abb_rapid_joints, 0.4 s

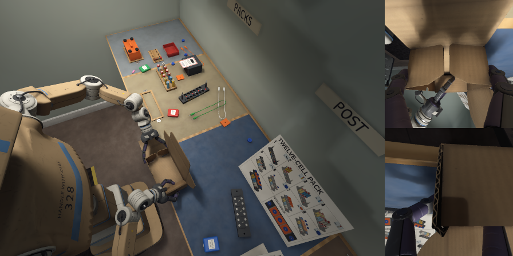R joints 19 16 -68 102 41 -69 -65, 426 -98 885, 67 9 -74, -10 99 3, 33, tips 0 -23 146, 0 27 147. L joints 55 35 -77 80 -47 11 -53, 408 101 900, 3 -72 -69, 100 5 0, 126, tips 0 71 147, 0 -74 146. Torso joints 603. Base. Camera 382 -319 1869, 24 44 -86, 90 -43 3
T_ROB_R: MoveAbsJ [19.3,15.9,-68.1,102.2,41.3,-69.0,-65.5], vmax, fine, tool0;
T_ROB_R: g_MoveTo 33.2;
T_ROB_R: Set_thumb [0.0,-22.8,145.9];
T_ROB_R: Set_index [0.0,26.9,146.9];
T_ROB_L: MoveAbsJ [55.4,35.3,-77.0,79.7,-47.4,10.9,-53.5], vmax, fine, tool0;
T_ROB_L: g_MoveTo 126.1;
T_ROB_L: Set_thumb [0.0,70.6,146.7];
T_ROB_L: Set_index [0.0,-74.1,145.8];
Set_torso [602.7];
Set_base [0.0,0.0,0.0];

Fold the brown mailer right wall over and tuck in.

T_ROB_R: g_MoveTo 0.0;
T_ROB_R: Set_thumb [0.0,-2.9,138.2];
T_ROB_R: Set_index [0.0,-0.7,135.8];
T_ROB_L: MoveAbsJ [55.2,35.3,-77.1,79.8,-47.3,10.7,-53.6], vmax, fine, tool0;
T_ROB_L: g_MoveTo 113.2;
T_ROB_L: Set_thumb [0.0,39.4,151.6];
T_ROB_L: Set_index [0.0,-26.3,152.0];
Set_base [0.1,-0.1,0.0];
